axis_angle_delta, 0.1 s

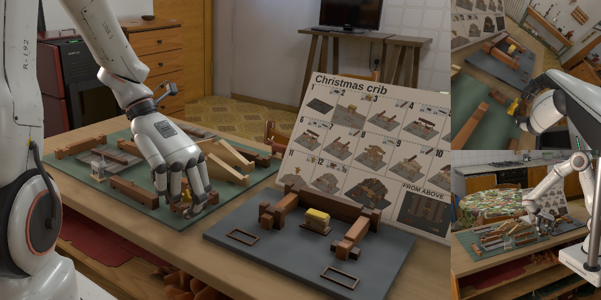R 450 94 52, 1 0 -100, -7 -100 0, 47, tips 21 32 176, 34 101 178, 9 101 178, -14 57 89, -30 56 80. Base. Camera -101 -455 502, 72 57 -39, 62 -78 1

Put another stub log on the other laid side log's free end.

position: -0.1 -3.1 2.4; rotation: -0.10 0.06 0.99 0.5; gripper: 3.2; thumb: 0.1 0.9 -0.1; index: 0.0 -0.5 -0.1; middle: 0.0 -0.5 -0.2; ring: 0.0 0.1 -0.4; little: 0.1 0.1 -0.3
base: 0.0 0.0 0.0
